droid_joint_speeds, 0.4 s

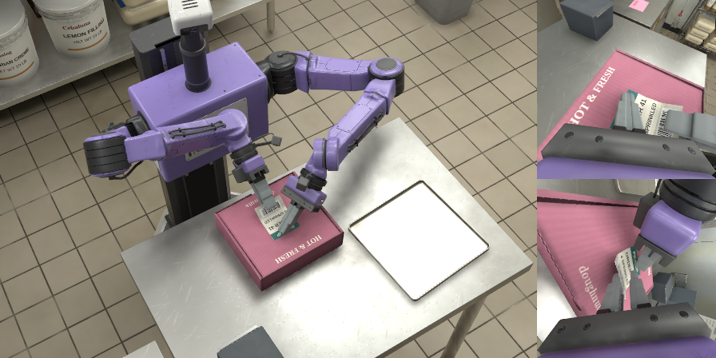R joints 140 19 76 132 50 95 -5, 403 1 993, 79 2 -62, 62 2 79, 16. L joints 103 50 90 117 91 52 -18, 479 3 981, 26 -72 -64, -94 -33 -1, 0. Torso joints 618. Base. Camera 1240 -462 2440, -51 28 -81, 51 86 -2

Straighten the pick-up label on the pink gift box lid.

[0.02, 0.40, 0.29, -0.04, 0.51, 0.07, -0.34, 0.73, 0.00, -0.01, 0.00, -0.01, 0.00, 0.00, 0.00, 1.00, 0.000, 0.000, 0.000, 0.000]
